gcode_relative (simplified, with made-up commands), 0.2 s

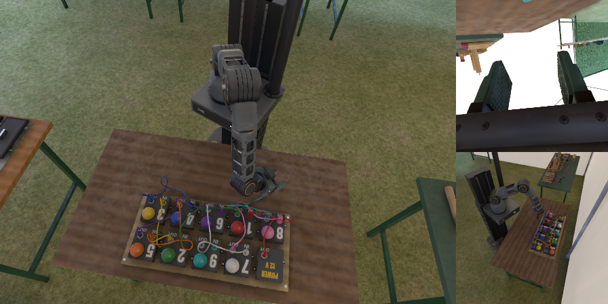R 262 369 106, -72 42 -55, -49 -87 -2, 56. Base. Camera 785 444 1058, -46 -27 -84, -54 84 3

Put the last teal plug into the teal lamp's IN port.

G91 G1 X-2.3 Y-0.9 Z-6.3 A-0.9 B0.9 C0.3 S55.9
